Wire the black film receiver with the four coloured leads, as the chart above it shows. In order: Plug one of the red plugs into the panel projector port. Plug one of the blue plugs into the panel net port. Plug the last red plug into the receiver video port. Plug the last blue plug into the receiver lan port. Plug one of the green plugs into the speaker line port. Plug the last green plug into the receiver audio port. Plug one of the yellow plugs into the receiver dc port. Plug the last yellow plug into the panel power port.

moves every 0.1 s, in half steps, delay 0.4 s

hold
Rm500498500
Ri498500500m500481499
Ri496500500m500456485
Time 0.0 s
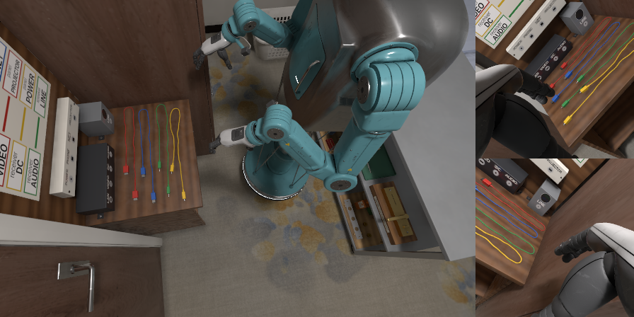C570 R486679400500600500400500499096t515488623i521606624m504606625e561672432 L503679319500600500600500501096t515512623i521394624m504394625e583671297

Ri495500500m501444462
Rm502458456
Ri498500500m502481468
hold
Rm501498493
Rm500500495
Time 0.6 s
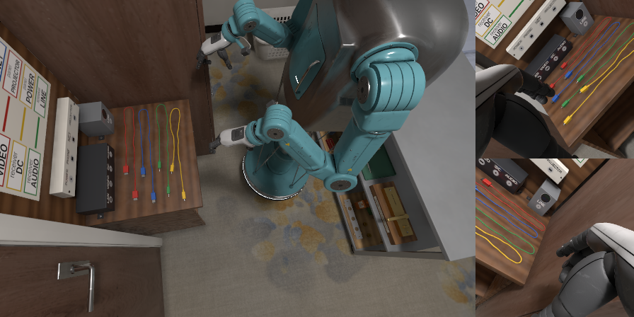C570 R486679400500600500400500499073t515488623i517605624m505548592e561672432 L504679319500600500600500501096t515512623i521394624m504394625e583671297

B500500502
B500500506
B501499512
B502498518
B502498525
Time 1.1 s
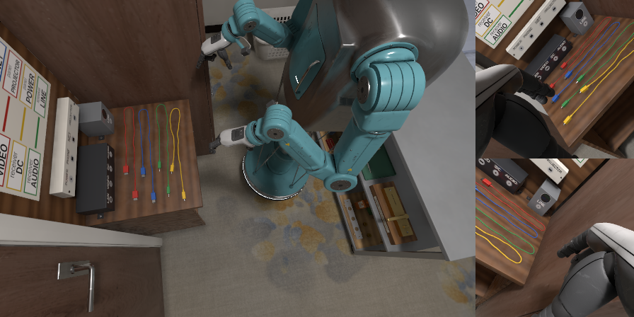C570 R486679399500600500400500499072t515488623i516605624m506544575e561672432 L504679319500600500600500501096t515512623i521394624m504394625e583671297

B502498531
B502498536
B503498541
B503497547
B503496552
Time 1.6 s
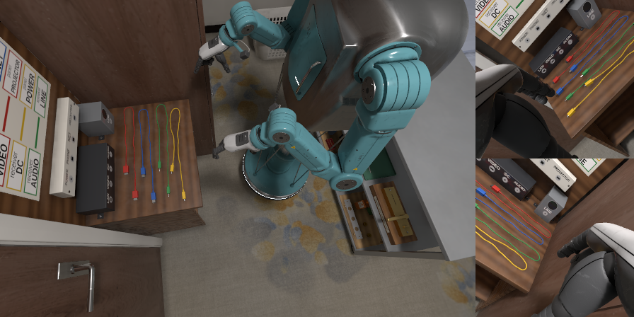C570 R484679391500600500401500490072t515488623i516605624m506544574e556672431 L509679312500600500599500510096t515512623i521394624m504394625e589671298

B504496557
B505496561
B505496565
B505496569
B505496573
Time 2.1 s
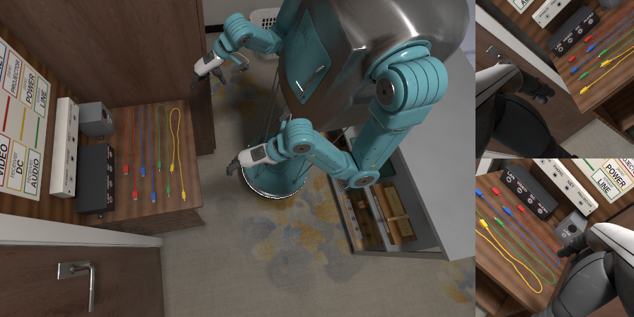C570 R481679375500600500404500473072t515488623i516605624m506544574e545672426 L520678302500600500596500527096t515512623i521394624m504394625e602671301

B505495576
B505495578
B505495580
B506495582
B506495583
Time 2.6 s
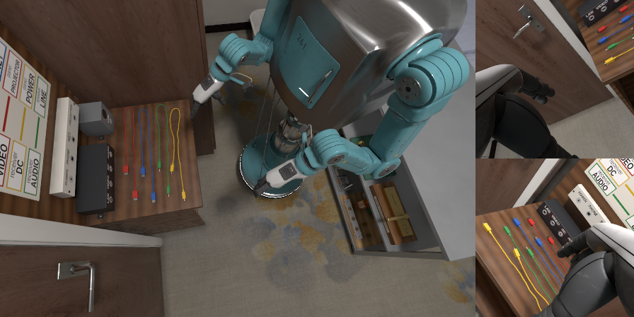C570 R483679349500600500415500448072t515488623i516605624m506544574e531672415 L540679289500600500586500552096t515512623i521394624m504394625e619671311

B506495584
B506495584
B506495584
B506495584
B506495583
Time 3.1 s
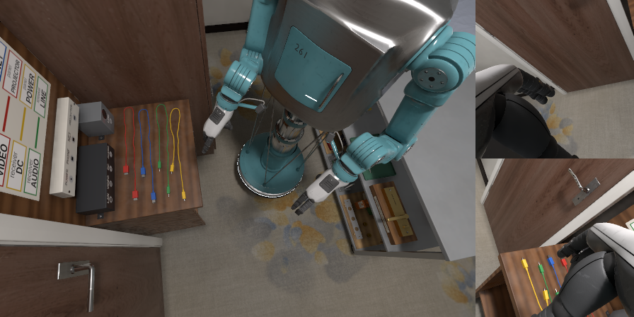C570 R494679321500600500435500424072t515488623i516605624m506544574e519672399 L567679281500600500565500576096t515512623i521394624m504394625e636671327

B506495581
B505495579
B505495578
B505495575
B505495571
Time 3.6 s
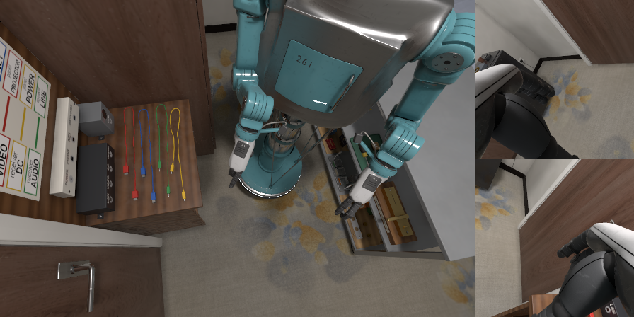C570 R514679298500600500462500407072t515488623i516605624m506544574e513672379 L595679282500600500538500592096t515512623i521394624m504394625e646671347

B505496568
B505496564
B504496560
B504497555
B503497550
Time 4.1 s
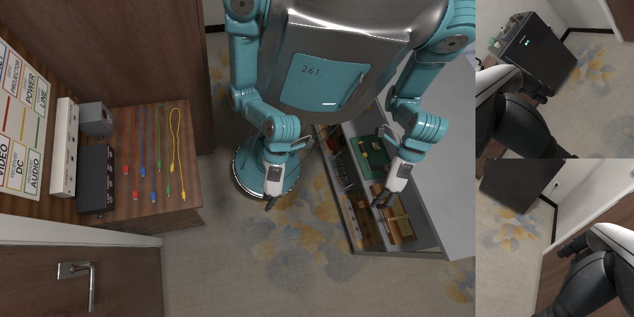C570 R539679282500600500492500400072t515488623i516605624m506544574e513672361 L621678292500600500508500600096t515512623i521394624m504394625e650671368

B503497545
B503497540
B502498535
B502498529
B502498522
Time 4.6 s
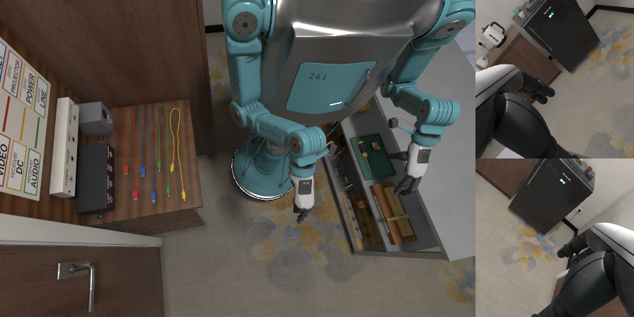C570 R555679277500600500510500400072t515488623i516605624m506544574e516672348 L634679301500600500490500600096t515512623i521394624m504394625e649671383

B501499516
B500500511
hold
hold
hold
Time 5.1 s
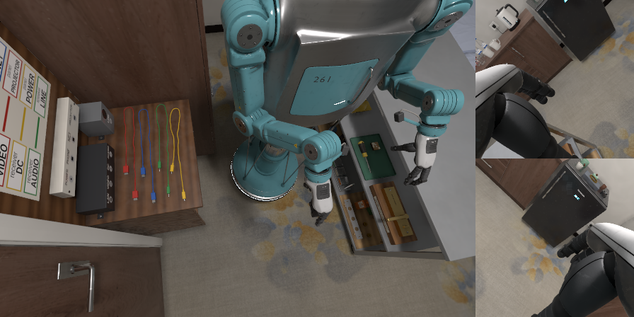C570 R565679275500600500520500402072t515488623i516605624m506544574e519672342 L641679308500600500480500598096t515512623i521394624m504394625e647671390

hold
hold
hold
R500502500e494502495 L500502500
R500512500e478510480 L500512500e501510501
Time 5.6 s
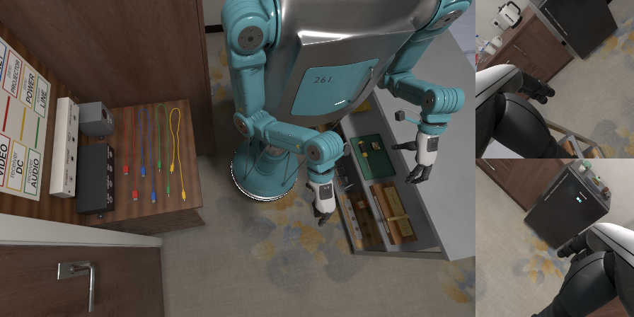C570 R566679275500600500521500402072t515488623i516605624m506544574e519672342 L641679308500600500479500598096t515512623i521394624m504394625e647671391

R500526500e467522468 L500526500e503524500
R500540500e462532464 L500540500e506536500
R501548499e461536466 L500552497e504542501
R500554500e461536468 L500560497501500501500e502542504
R500550500e470536474 L501556499e500542503
R500544500e479536476 L500548500503500500500e501542499
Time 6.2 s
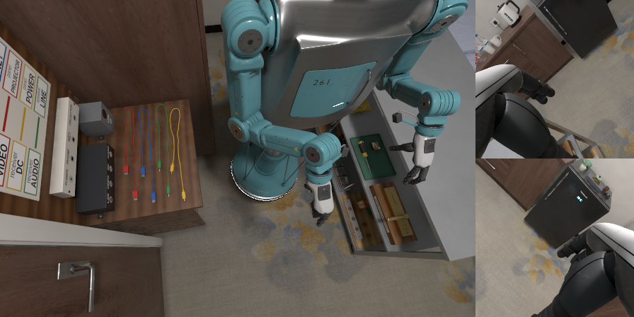C570 R566684275500600500521500402072t515488623i516605624m506544574e513676337 L641684308500600500479500598096t515512623i521394624m504394625e647676391

R500542500e481536476 L500546500e500542497
R500542500e481536476 L501548499e500544497
R499544499e480536474 L501552499501500501500e500544497
R500544500e484536475 L499550499e501544496
R500544500e490540484 L499552499504500501500e501544496
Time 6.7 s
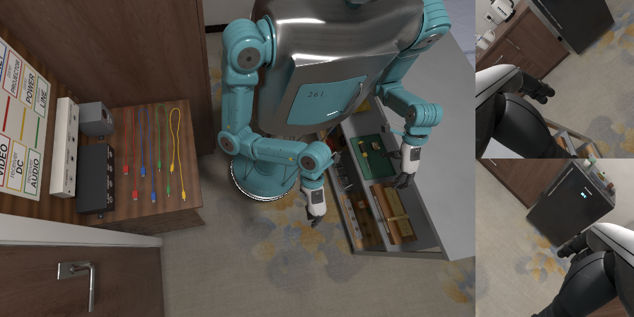C570 R566698275500600500521500402072t515488623i516605624m506544574e505686329 L641699308500600502479498598096t515512623i521394624m504394625e648687392

R500542500e498544493 L500548500e500544494
R500542500e501546496 L501550499503500500500e500544497
R500538500e502546494 L501546499e501544496
R500528500e506542490 L500536500501500501500e504542490
L500516500501500501500e502526491
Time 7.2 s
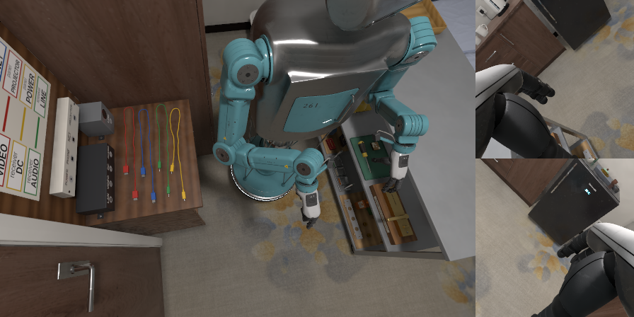C570 R565710275500600500521500402072t515488623i516605624m506544574e502696325 L641713308499600504479496598096t515512623i521394624m504394625e648698391

hold
hold
hold
R500504500
hold
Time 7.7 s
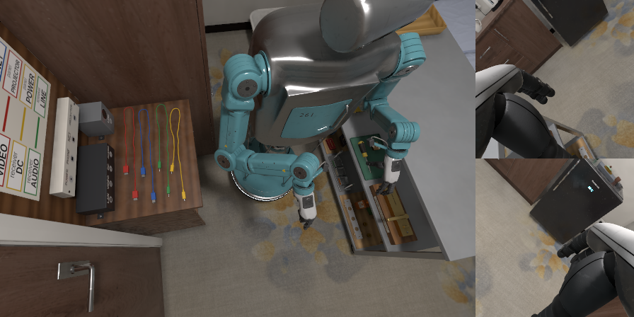C570 R566714275500600500521500402072t515488623i516605624m506544574e503704323 L641718308499600505479495598096t515512623i521394624m504394625e648707389

R497504500500498503500t500504501i499497501 L500502500
R486514501499490510500t500509501i499491501
R469526502500478518500t500511501i500489501
R452538503500466530500t500513500i500488500
R438546504501460538500t500512500i500488500
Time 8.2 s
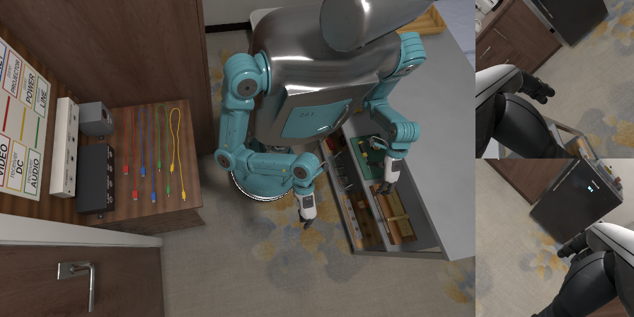C570 R565715275499600500522500403069t515490624i515604624m506544574e503704323 L641719308499600505479494598096t515512623i521394624m504394625e648706390

R428548503503458542500t500513500i500487500
R421544505503456545500t500514500i500487500
R415538505503458545500t500513500i500488500
R412534505503460545500t500511500i500490500
R408530504503460545500t500507500i500495500
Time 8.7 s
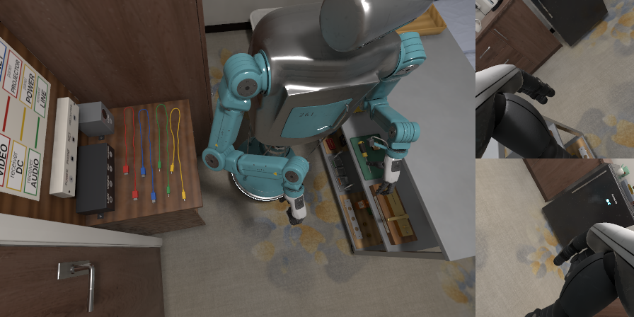C570 R551724276472596496548510413042t515507624i515585625m506544574e489700322 L641719308499600505479494598096t515512623i521394624m504394625e648706390

R405524504504462546500t500501500i500496500
R403518505506462548500t500502500
R400514505506464548500t500504499i500493499m500500499
R400508505506466548500t500499500i499500500m500499500
R400502508506468551500t499500500i500501500m500500501
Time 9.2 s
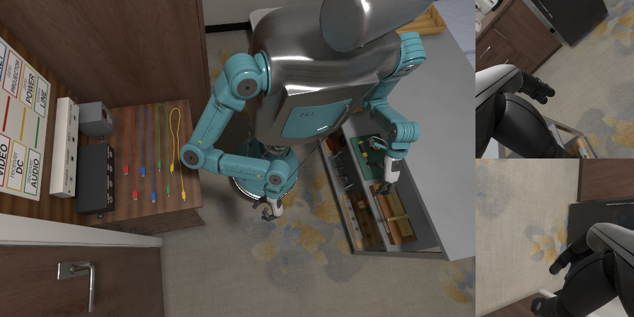C570 R524732276437575480567540438022t515521624i515572625m506544574e471691321 L641719308499600505479494598096t515512623i521394624m504394625e648706390

R399498509507468552500t500499500m500500501
R400494510507468552500t500501500
R402490512507470552500
R405486514507472552500
R406484519509474553500
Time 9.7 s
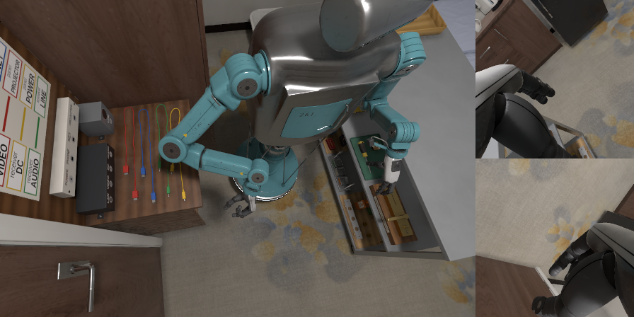C570 R496732278419543460557572461020t515522624i515571625m506543575e456679323 L641719308499600505479494598096t515512623i521394624m504394625e648706390

R409484521510474555500
R414484525510474555500
R417484528512474553500
R420486533515476553500
R423490536516476554500
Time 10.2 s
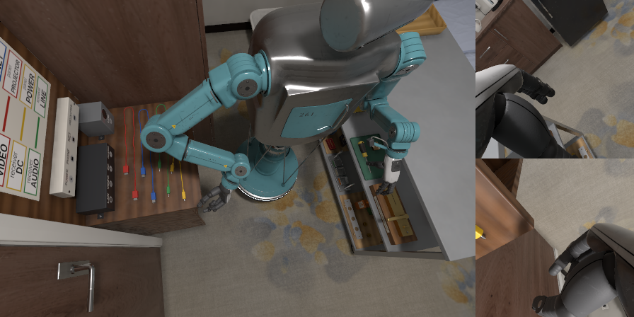C570 R474727281419511442528593478019t515523624i515571625m506543575e446667327 L641719308499600505479494598096t515512623i521394624m504394625e648706390

R427494540516478554500
R431498545519478554500
R434504551522476551500
R435508555524476551500
R434512559526476549500
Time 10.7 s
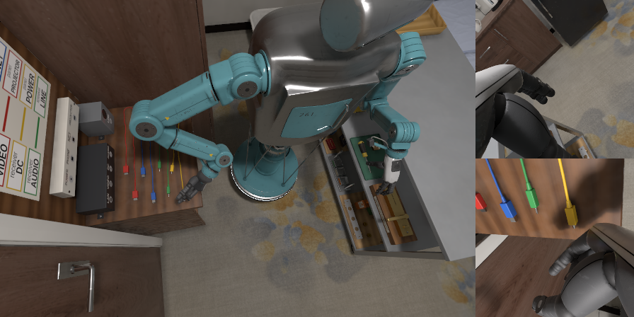C570 R454723289436483425484598492019t515523624i515571625m506543575e441659333 L641719308499600505479494598096t515512623i521394624m504394625e648706390

R436514564528476546500
R439516566530476545500
R439518569533478545500
R438518570534476543500
R438518573534476543500
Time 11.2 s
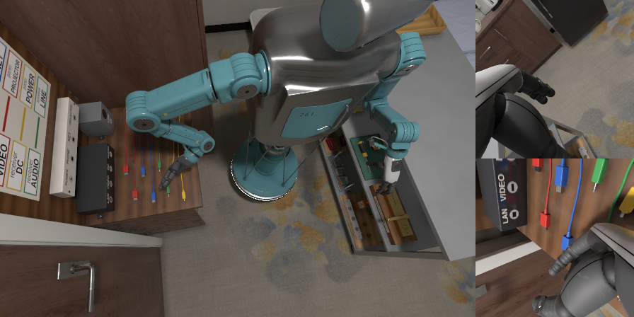C570 R437725303465479409442581504019t515523624i515571625m506543575e438656337 L641719308499600505479494598096t515512623i521394624m504394625e648706390

R438516573535476542500
R438514573537476540500e502512513
R436510572537474540500
R436508569537474540500
R435504568539474540500
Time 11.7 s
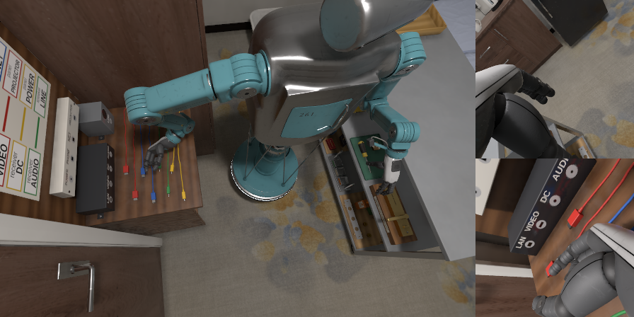C570 R422730321491500400414550507019t515523624i515571625m506543575e438657342 L641719308499600505479494598096t515512623i521394624m504394625e648706390

R439500561536474537500
R445496547532476533500
R455498535526482528500
R465496525520486520500
R477498517512490513500
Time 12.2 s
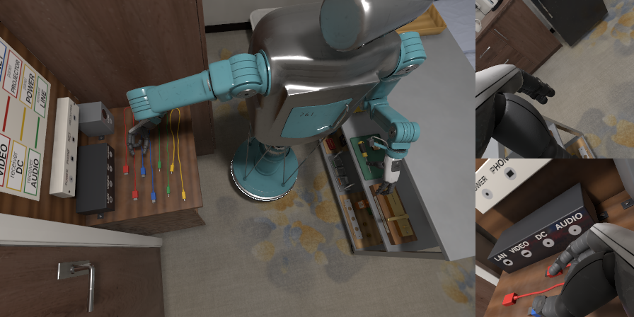C570 R406733340510533406401515494019t515523624i515571625m506543575e439660348 L641719308499600505479494598096t515512623i521394624m504394625e648706390

R489500509506496508500
R497500503
hold
hold
R494508492500498500500
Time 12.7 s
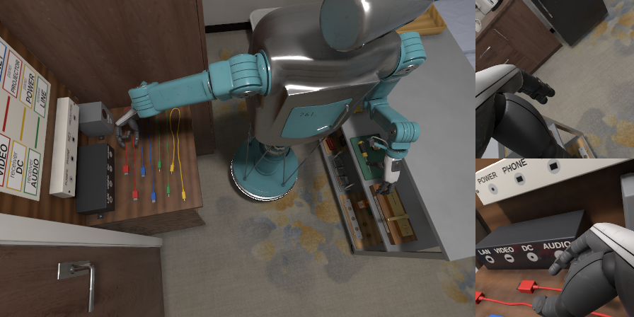C570 R399733346515549414401500483019t515523624i515571625m506543575e439662351 L641719308499600505479494598096t515512623i521394624m504394625e648706390

R485516481
R480526469500496500500
R478532459500496500500
R483532450
R488526444
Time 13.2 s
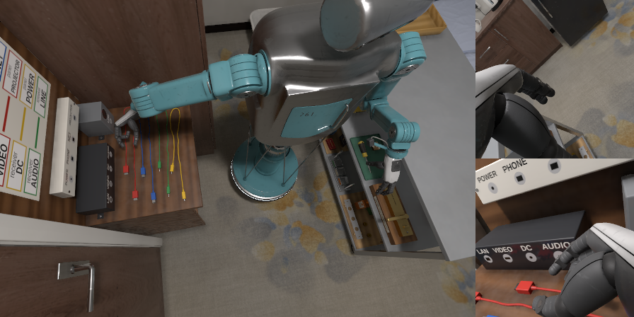C570 R396735344515550415402500482019t515523624i515571625m506543575e439663351 L641719308499600505479494598096t515512623i521394624m504394625e648706390

R494522449
R494520455
R498520466
R500522476
R500520484
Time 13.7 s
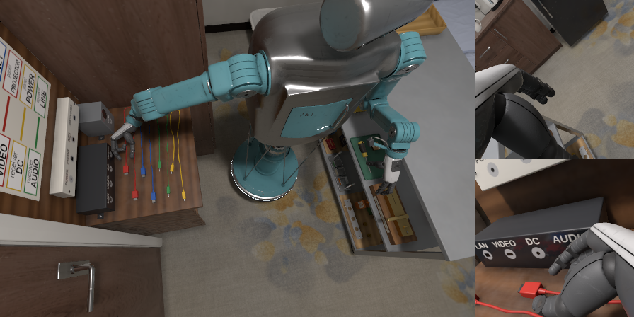C570 R393742332517549415402500481019t515523624i515571625m506543575e441667350 L641719308499600506479494598096t515512623i521394624m504394625e648706390

R499514492
R501508496
hold
hold
hold
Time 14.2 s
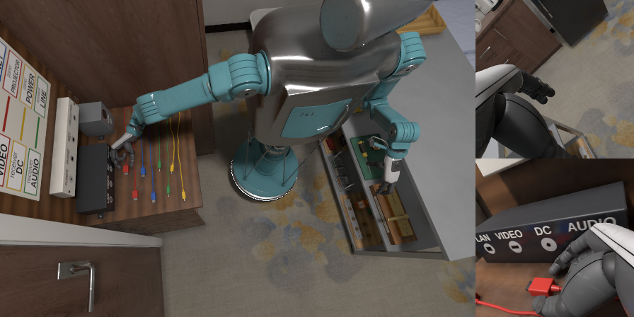C570 R393747326517550415402500481019t515523624i515571625m506543575e443670349 L641719308499600506479494598096t515512623i521394624m504394625e648706390

Rt500504500i500496500
hold
Rt500504500i500496500
Rt500504500i500496500
Ri500496500
Rt500503500i500496500
Rt500503500i500496500
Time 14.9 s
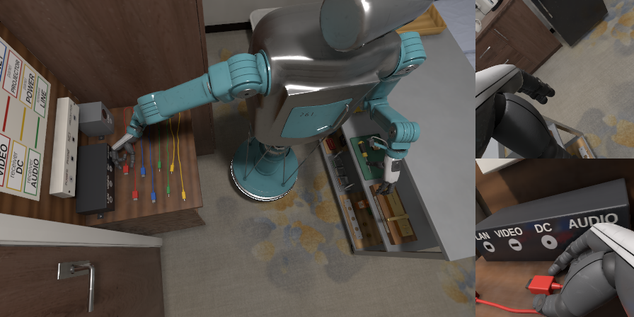C570 R393748325517550415402500481014t516527624i516568625m506543575e443670349 L641719308499600506479494598096t515512623i521394624m504394625e648706390

Rt500504500i500496500
Rt499500500i500499500
Rt500504499i501495499m500500498
Rt500508497i501491497m500500497
Rt501510497i501490497m500500497
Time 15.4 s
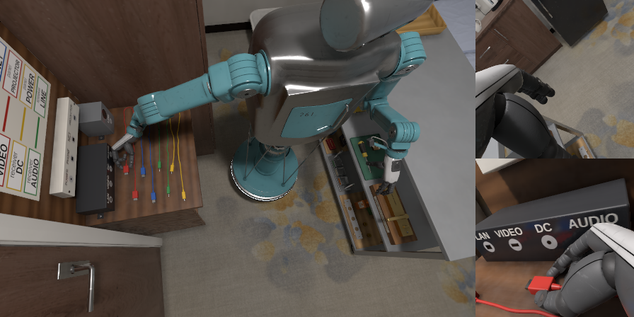C570 R393747325517550415402500481008t516530625i515563626m506543575e443670349 L641719308499600505479494598096t515512623i521394624m504394625e648706390

Rt501511497i501489497m500500497
Ri501490497m500500497
Rm500500497
Rm500500497
hold
Rm500500497
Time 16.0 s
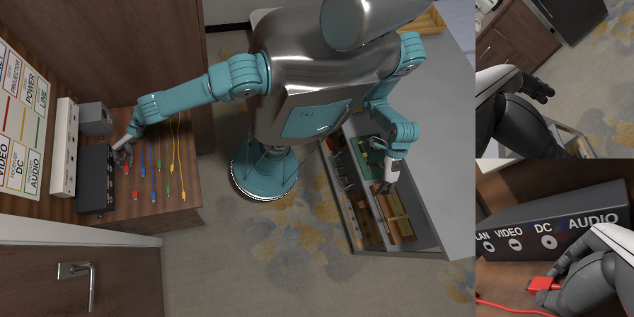C570 R393747325517550415402500481007t515531624i515562625m506544570e443670349 L641719308499600505479494598096t515512623i521394624m504394625e648706390

hold
Rm500500497
hold
R500498500m500501497
R500486500500506500500
R501470501500512500500
R504452504500522500500
R509440511500532500500
R519440524500542500500
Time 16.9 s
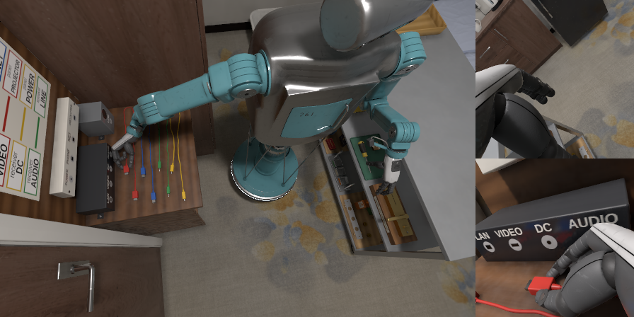C570 R393747326516550415402500481007t515531624i515562625m507544564e442668348 L641719308499600506479494598096t515512623i521394624m504394625e648706390

R529446539499550499500
R534454549499554499500
R534458552500556500500
R534460552500556500500
R533460550500556500500
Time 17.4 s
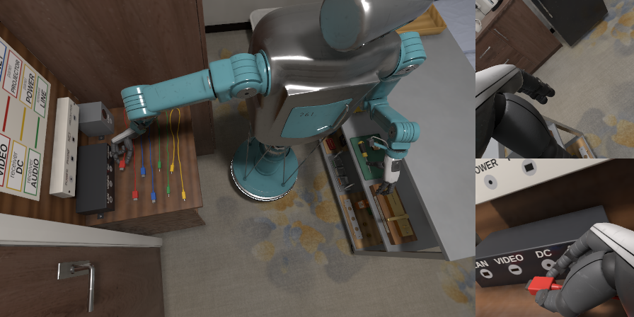C570 R395733331487550414401500515007t515531624i515562625m507545563e436649341 L641719308499600505479494598096t515512623i521394624m504394625e648706390

R521458548500556500500
R504456546500556500500
R473454546500556500500
R445454542500554500500e504428504
R430450540500554500500e508424509
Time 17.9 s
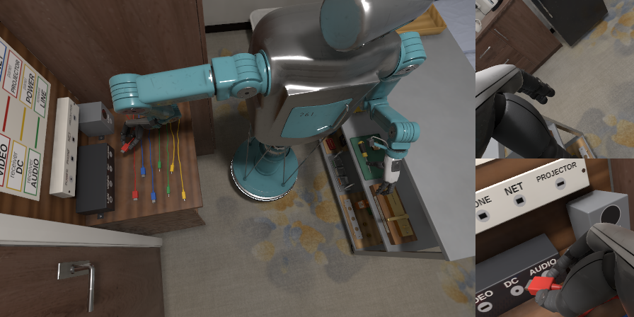C570 R402723343450550429418500557007t515531624i515562625m507545563e435636339 L641719308499600506479494598096t515512623i521394624m504394625e648706390

R426450539500554500500e509430514
R426454533500550500500
R427464526500544500500
R431480514500530500500
R438494504500516500500
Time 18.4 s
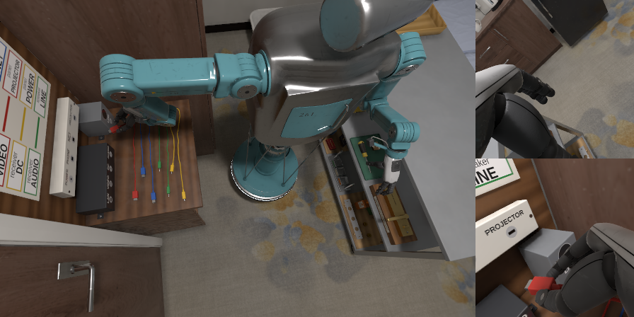C570 R390710356422550462456500590007t515531624i515562625m507545563e436619340 L641719308499600505479494598096t515512623i521394624m504394625e648706390

R452502497
R467504495500502500500
R483504495
hold
hold
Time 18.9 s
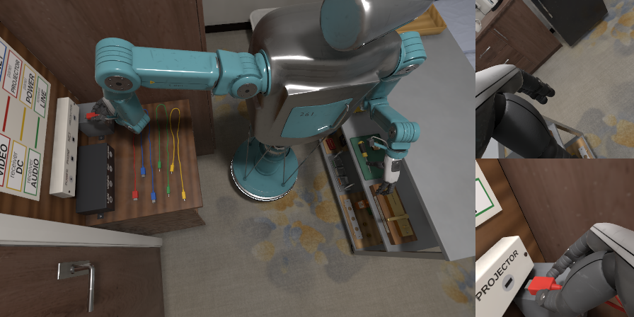C570 R371704361415550485483500598007t515531624i515562625m507545563e437616340 L641719308499600506479494598096t515512623i521394624m504394625e648706390

hold
R492498501501498501500
R484500500
R484500500
R487500499
R490500499
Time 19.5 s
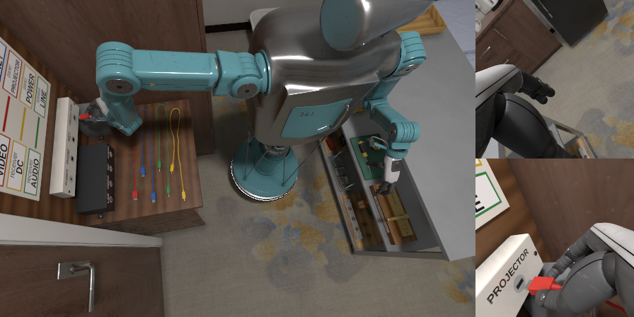C570 R368705361415550485482500598007t515531624i515562625m507545563e437617340 L641719308499600505479494598096t515512623i521394624m504394625e648706390

R494502498
R494500498
R493500499
hold
R496500499
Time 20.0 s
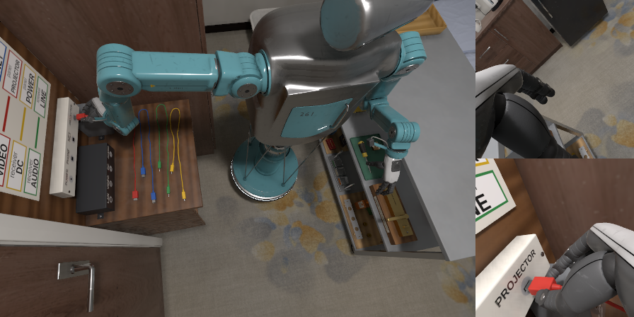C570 R365705360415550485482500598007t515531624i515562625m507545563e437618340 L641719308499600505479494598096t515512623i521394624m504394625e648706390

hold
hold
R496500499497502500500t502519494i503482493m500500501
R494500498494502500500t504530487i506471486
R491500498492504501500t505535484i507467483
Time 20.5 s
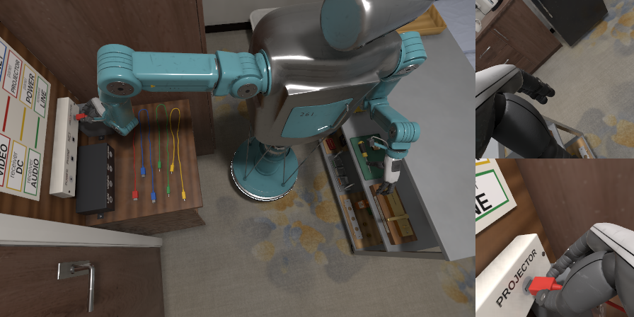C570 R365705360415550485482500598007t515531624i515562625m507545563e437618340 L642719308499600506479494598096t515512623i521394624m504394625e648706390

R490500496490504499500i507467483
R488498495493504499500m500500499
R484498494496502499500
R481500494497502500500t507534484
R480498493
